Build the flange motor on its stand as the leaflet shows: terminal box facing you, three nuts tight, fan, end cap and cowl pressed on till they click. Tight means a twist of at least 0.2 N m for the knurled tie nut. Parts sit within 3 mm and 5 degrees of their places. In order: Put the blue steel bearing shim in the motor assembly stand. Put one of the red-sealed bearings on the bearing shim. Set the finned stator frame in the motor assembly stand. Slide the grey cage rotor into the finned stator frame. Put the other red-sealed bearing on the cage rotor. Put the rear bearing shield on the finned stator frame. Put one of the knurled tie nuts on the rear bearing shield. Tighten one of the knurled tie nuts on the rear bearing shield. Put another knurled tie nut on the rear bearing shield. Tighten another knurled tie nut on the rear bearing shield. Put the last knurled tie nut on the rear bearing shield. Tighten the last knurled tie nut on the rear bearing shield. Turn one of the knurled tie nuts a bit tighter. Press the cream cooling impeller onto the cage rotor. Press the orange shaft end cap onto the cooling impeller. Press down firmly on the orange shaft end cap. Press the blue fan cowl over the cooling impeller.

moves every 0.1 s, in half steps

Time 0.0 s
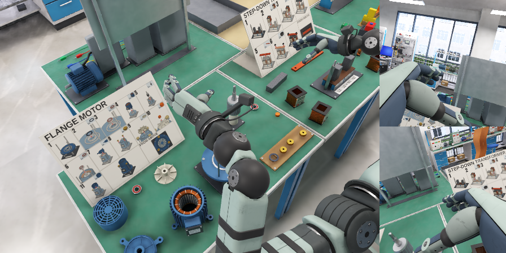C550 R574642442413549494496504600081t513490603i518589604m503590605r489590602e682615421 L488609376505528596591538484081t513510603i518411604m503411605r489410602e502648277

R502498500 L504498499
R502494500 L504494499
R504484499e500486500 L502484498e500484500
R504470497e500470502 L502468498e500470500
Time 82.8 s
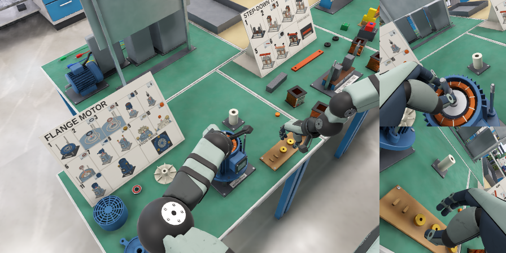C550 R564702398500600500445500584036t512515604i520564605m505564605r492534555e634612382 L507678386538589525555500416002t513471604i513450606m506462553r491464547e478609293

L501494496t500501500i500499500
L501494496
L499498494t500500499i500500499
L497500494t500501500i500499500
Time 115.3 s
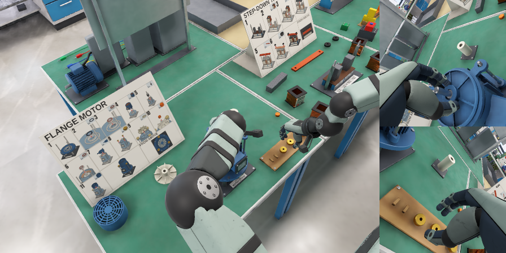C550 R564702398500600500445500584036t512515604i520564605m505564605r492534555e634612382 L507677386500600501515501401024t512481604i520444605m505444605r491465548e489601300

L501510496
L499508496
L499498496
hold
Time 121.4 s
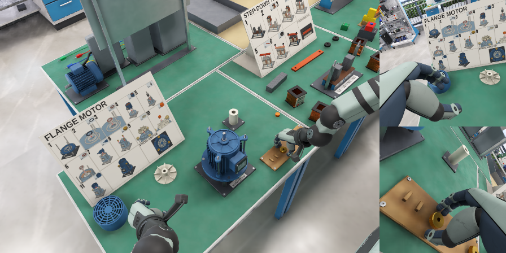C550 R562716400500600500446500584036t512515604i520564605m505564605r492534555e626619386 L460666326521586546591500458038t513486604i520435606m505435606r492466556e461609228

hold
hold
hold
Rt500503500i500496500m500497500
Rt500505500i500495500m500496500
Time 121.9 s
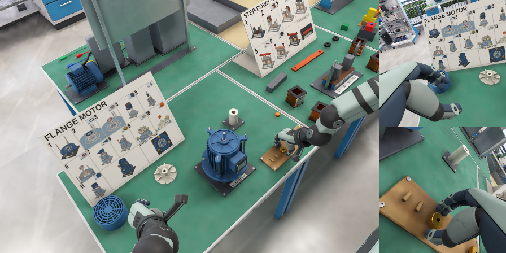C550 R562716400500600500446500584033t513516604i520562605m505562605r492534555e626619386 L460666326521586546591500458038t513486604i520435606m505435606r492466556e461609228

Ri500495500m500496500
Rt500504500i500495500m500496500
Rt500504500i500495500m500496500
Rt500504500i500495500m500496500
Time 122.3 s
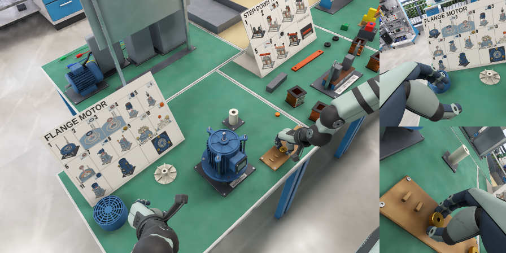C550 R562716400500600500446500584023t513521604i520556606m505557605r492534555e626619386 L460666326521586546591500458038t513486604i520435606m505435606r492466556e461609228

Rt500504500i500495500m500496500
Rt500499500i500499500m500496501
Rm500496501
Rt500501500i500498499m501500500
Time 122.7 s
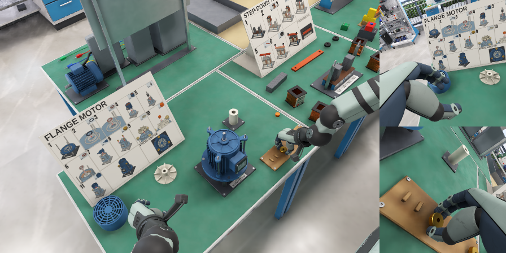C550 R562716400500600500446500584021t512520605i520555606m505554606r492534555e626619386 L460666326521586546591500458038t513486604i520435606m505435606r492466556e461609228

Rt501508499i500495499m500499499
Rt501513497i500494498m500498498r500500497
Ri499494499m500497498
Ri499493498m500496498
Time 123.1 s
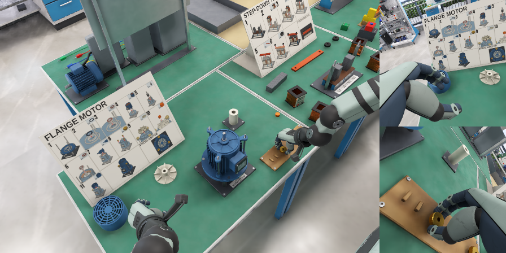C550 R562716400500600500446500584018t512523604i520554606m505554605r492534553e626619386 L460666326521586546591500458038t513486604i520435606m505435606r492466556e461609228

Rm500495498r500500498
Rr500500498
Rr500500498
R502496498t502511497r500500498
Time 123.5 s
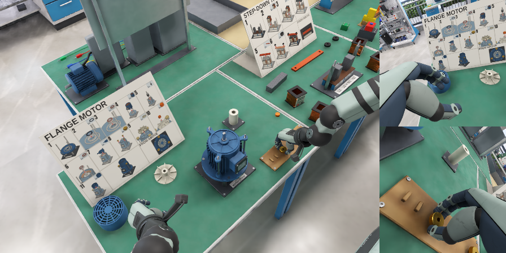C550 R562716400500600500446500584018t512523604i521554605m506554605r492534551e626619386 L460666326521586546591500458038t513486604i520435606m505435606r492466556e461609228

R502492498i498493498r500500498
R500484498t502512497r500500498
R500470498500498500500i498492498r500501498
R498450498500494500500i499492498
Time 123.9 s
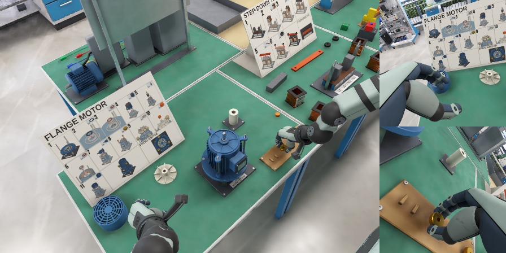C550 R561712400500600500445500583018t512523604i520554606m506554605r492535548e627617385 L460666326521586546591500458038t513486604i520435606m505435606r492466556e461609228

R493430497500490500500m499495498e525470488
R489410493500486500500e530460484
R485392494500482500500t502513497r500501499e530456482
R483382494500478500500t502514496e529452478
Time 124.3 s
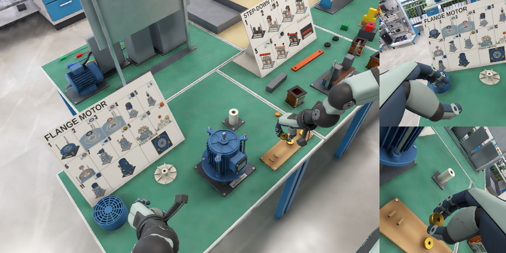C550 R559692400500600500435499576018t512523604i520554606m505554605r492535547e634609382 L460666326521586546591500458038t513486604i520435606m505435606r492466556e461609228

R481384493500472500500
R479398491500466500500i498491497
R475414491500458500500
R475438491498452498500
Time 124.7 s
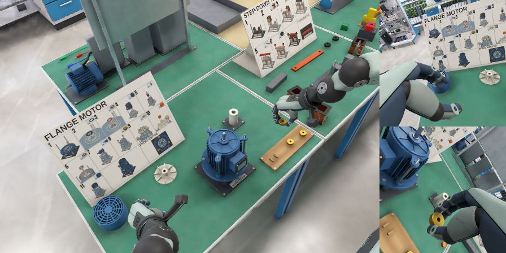C550 R554672398500600501417499556018t512523604i520554606m505554605r492536547e639602377 L460666326521586546591500458038t513486604i520435606m505435606r492466556e461609228

R475458491498446500500
R477476491500440500500
R475488491500436500500
R475496491500432500500
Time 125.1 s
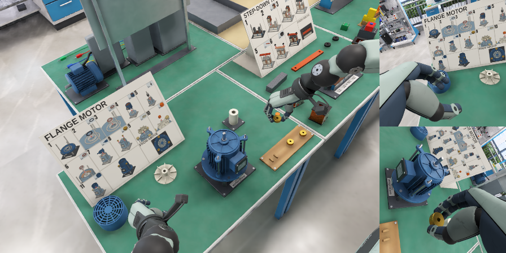C550 R548668396500600500401500515018t512523604i520554606m505554605r492536547e638601377 L460666326521586546591500458038t513486604i520435606m505435606r492466556e461609228

R474500490500432500500
R474500490500432502500
R474500490500432502500e443496514
R474498490500432500500e433494513
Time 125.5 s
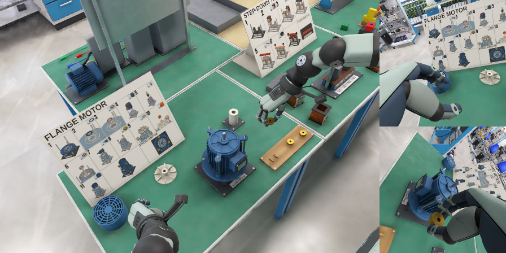C550 R543668394500600500406500465018t512523604i520554606m505554605r492536547e629599380 L460666326521586546591500458038t513486604i520435606m505435606r492466556e461609228

R474498488500432500500
R474498488500432500500
R474498490500432500500
R474498490500432500500
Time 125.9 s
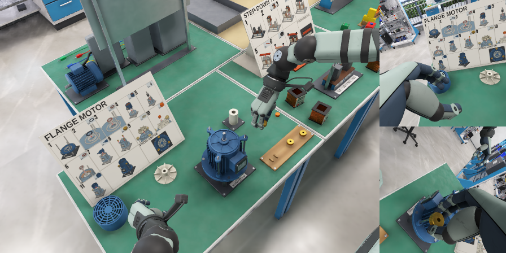C550 R538668393500600500430500429018t512523604i520554606m505554605r492536547e612596380 L460666326521586546591500458038t513486604i520435606m505435606r492466556e461609228

R474498488500434500500
R474498488502432500500
R474496490502432500500
R476498489500432500500
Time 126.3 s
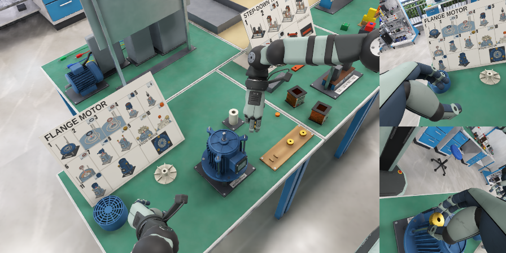C550 R531667391500600500478500402018t512523604i520554606m505554605r492536547e591594376 L460666326521586546591500458038t513486604i520435606m505435606r492466556e461609228

R476498489500434500500
R478502489500438500500
R480504491500446500500
R487508492500456500500
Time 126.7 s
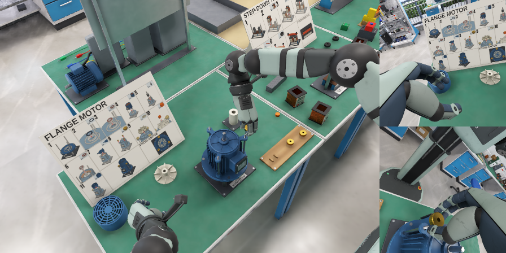C550 R526668389500600500517500402018t512523604i520554606m505554605r492536547e574598369 L459666326521586546591500458038t513486604i520435606m505435606r492466556e461609228

R491508493500468500500
R495508497500480500500
R500508498500490500500
R502506500502496500500
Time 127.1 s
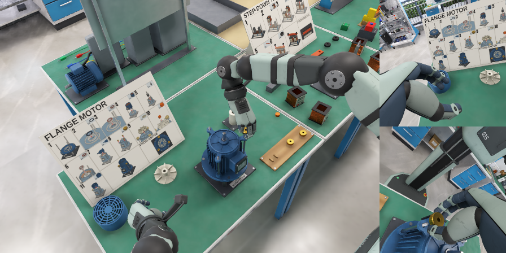C550 R524670388500600500534500406018t512523604i520554606m505554605r492536547e569601367 L459666326521586546591500458038t513486604i520435606m505435606r492466556e461609228

hold
R504498497500500502500
hold
hold
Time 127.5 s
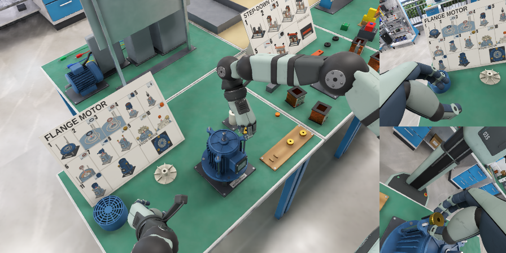C550 R524670388500600500534500406018t512523604i520554606m505554605r492536547e569601367 L460666325521586546591500458038t513486604i520435606m505435606r492466556e461609228

R504500501500500500500
R505502503
R505506503
R505508503
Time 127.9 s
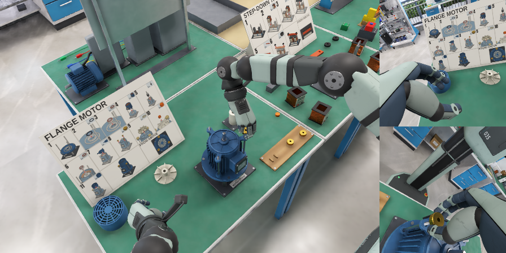C550 R524671389500600500535500406018t512523604i520554606m505554605r492536547e568602367 L459666326521586546591500458038t513486604i520435606m505435606r492466556e461609228

R505508503
R504510501
R504510499
R504510497
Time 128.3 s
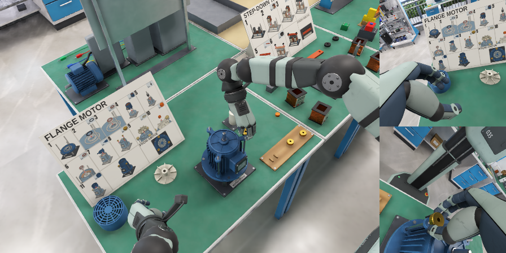C550 R524673389500600500534500406018t512523604i520554606m505554605r492536547e568603367 L460666326521586546591500458038t513486604i520435606m505435606r492466556e461609228

R504508497
R504508499
R502506500
Rt501513497m501495499
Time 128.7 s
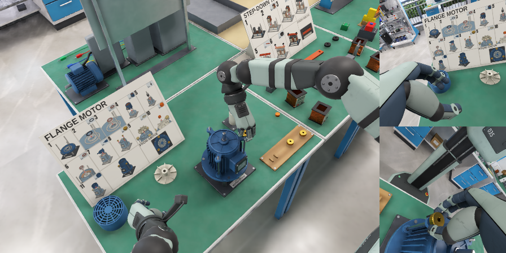C550 R524675389500600500534500406018t513523604i520554606m505554605r492536547e568604368 L459666325521586546591500458038t513486604i520435606m505435606r492466556e461609228

R504500499
hold
hold
hold
hold
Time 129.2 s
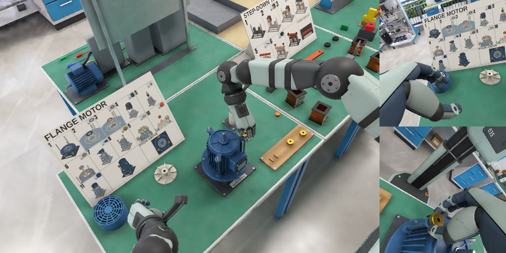C550 R524675389500600500534500406018t512523605i520554606m506554605r492536547e568604368 L459666325521586546591500458038t513486604i520435606m505435606r492466556e461609228

R506500501
hold
R504498499
R504498501
hold
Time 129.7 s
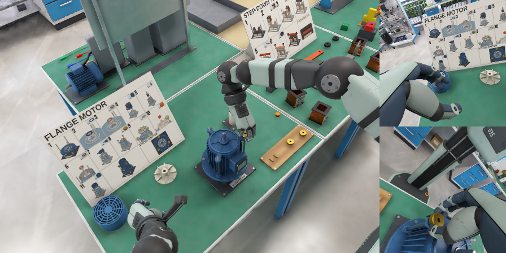C550 R524675389500600500534500406018t511523605i520554606m506554606r492536547e568604368 L459666325521586546591500458038t513486604i520435606m505435606r492466556e461609228

hold
Rt503513496
hold
R506498501500504500500t503512497
R506498501500540500500
R506500501500584500500
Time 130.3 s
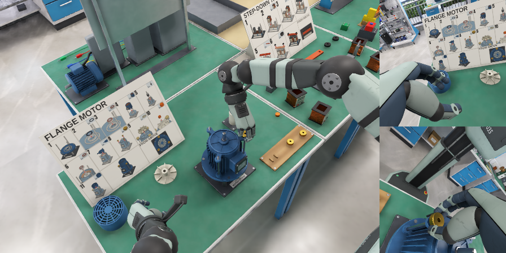C550 R524675389500600500531500405018t512523604i520554606m506554606r492536547e570604369 L459666325521586546591500458038t513486604i520435606m505435606r492466556e461609228

R508500503500608502500t504511497i499492498m499495498
R508498503500614502500
R507498503500614500500
R506500501498614500500t504511497i499490497m500493497
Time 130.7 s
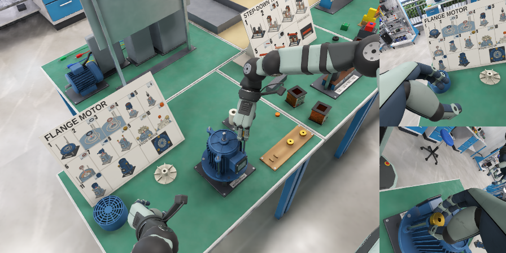C550 R525675389500600500449500414018t512524604i520554606m505555606r492536547e593600379 L460666325521586546591500458038t513486604i520435606m505435606r492466556e461609228

R506500501498614500500t504512497m500492497
R506498501500614500500i498489497
R506498501500614500500t504513497
R504498499500614500500
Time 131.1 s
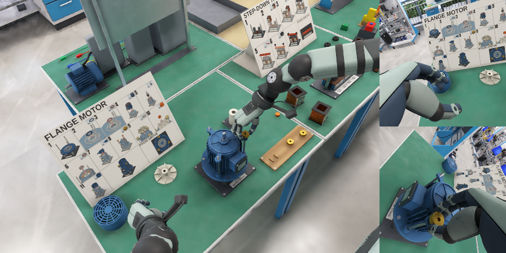C550 R524675389500600500402500479018t513524604i520555606m505555605r492536547e612601382 L459666326521586546591500458038t513486604i520435606m505435606r492466556e461609228

R504498499500614500500t502512497i498489497
R504498499500614500500t502510497i498490497m500494498
R504498499500612502500t501508498i499491497m500495498
R504498497502608502500t501505499i499492498m500497499
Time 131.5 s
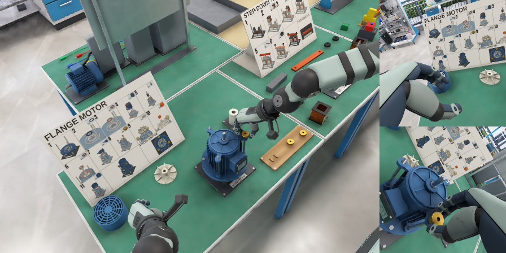C550 R525675389500600499418501557018t514524605i520554606m505554605r492536547e607595380 L460666326521586546591500458038t513486604i520435606m505435606r492466556e461609228

R504498497502608500500i499493498r500500501
R502498498500610500500t501507498m500496499
R502498498500612500500i498493498e362476421
R502498500502610500500t501506498i499494498m500497499e367474400
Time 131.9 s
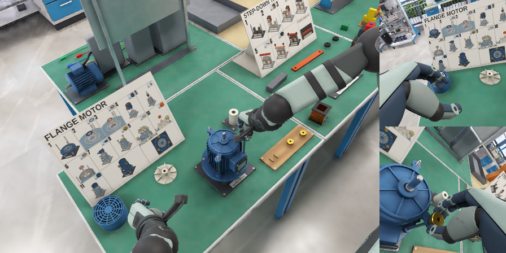C550 R525675389500600499483501599019t513523605i520554606m505554605r492536548e581589368 L460666326521586546591500458038t513486604i520435606m505435606r492466556e461609228

R502496500502584500500t501503500i500498500m500499500e401484413
R502496500502544500500t501500500i500501500m500501500e446494447
R504496499500482500500t501500500i500501500m500501500
R504498501500426500500t501499500i500501500
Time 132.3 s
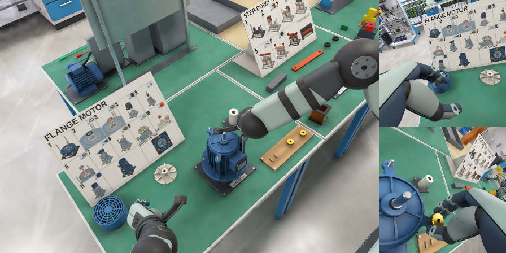C550 R524675389500600500514500599021t513521605i521555606m505556606r492536548e570585357 L459666325521586546591500458038t513486604i520435606m505435606r492466556e461609228

R506498501500398500500i500502500m500501500
R506498499500390500500t500498500i500503500m500503500
R502500500500390502500t500496500i500504500m500504500
R502500500500392502500t500497500
